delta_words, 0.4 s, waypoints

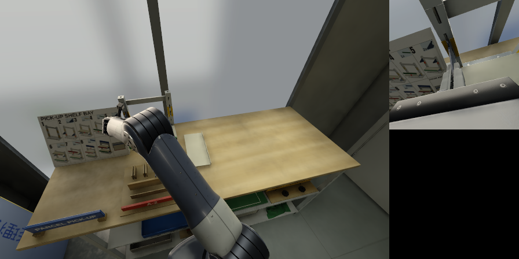R -374 548 659, -19 57 80, 97 0 24, 3. Base. Camera 783, 0 67 74, 100 0 0

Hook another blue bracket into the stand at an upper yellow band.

R down 1 away 1 tipnear 1 open 22 B500500500
